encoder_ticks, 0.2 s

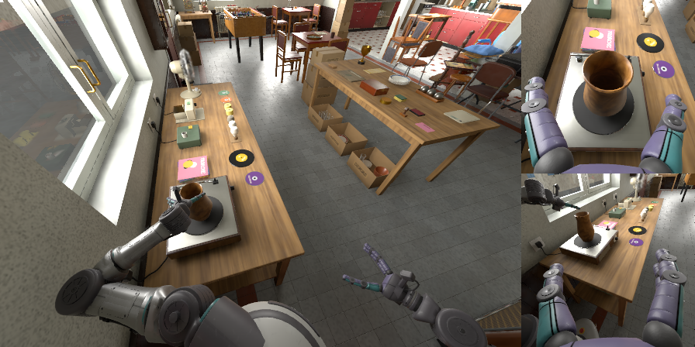R joints 142 78 41 135 -16 -20 21, 284 -96 1170, 31 92 -23, 95 -31 2, 83, tips 0 -50 96, 8 49 97, -8 49 97. L joints 107 118 78 137 35 72 -22, 258 458 1088, 61 58 -54, 68 -73 0, 83, tips 0 60 90, 8 -60 91, -8 -60 91. Torso joints 403. Camera 49 38 1641, 59 33 -74, 49 -87 0
3660,2932,2519,3586,1863,1816,2282,83,0,-50,96,8,49,97,-8,49,97,3263,3385,2934,3602,2445,2866,1797,83,0,60,90,8,-60,91,-8,-60,91,403

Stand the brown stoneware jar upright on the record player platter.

3660,2931,2519,3586,1863,1816,2282,83,0,-50,96,8,49,97,-8,49,97,3272,3390,2979,3619,2501,2906,1771,83,0,60,90,8,-60,91,-8,-61,91,403
